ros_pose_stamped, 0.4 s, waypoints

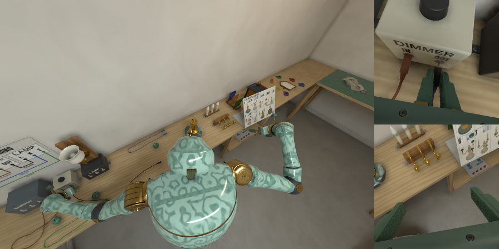R 336 -555 306, 64 1 -77, 1 -100 -1, 110. L 296 797 48, 56 19 -81, 34 -94 2, 12. Base. Camera -94 48 1048, 61 -13 -78, -22 -98 -1
right_pose: {position: {x: 0.3361, y: -0.5552, z: 0.3062}, orientation: {x: -0.941, y: -0.002, z: -0.338, w: 0.004}}
right_gripper: {position: 0.1100}
left_pose: {position: {x: 0.2958, y: 0.7969, z: 0.0475}, orientation: {x: -0.936, y: -0.169, z: -0.306, w: 0.046}}
left_gripper: {position: 0.0115}
base: {forward: 0.0000, left: 0.0000, turn_left: 0.000}

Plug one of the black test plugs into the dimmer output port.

right_pose: {position: {x: 0.3366, y: -0.5553, z: 0.3060}, orientation: {x: -0.941, y: -0.002, z: -0.338, w: 0.004}}
left_pose: {position: {x: 0.3088, y: 0.8009, z: 0.0482}, orientation: {x: -0.934, y: -0.168, z: -0.310, w: 0.050}}
left_gripper: {position: 0.0004}
base: {forward: -0.0001, left: -0.0001, turn_left: 0.001}
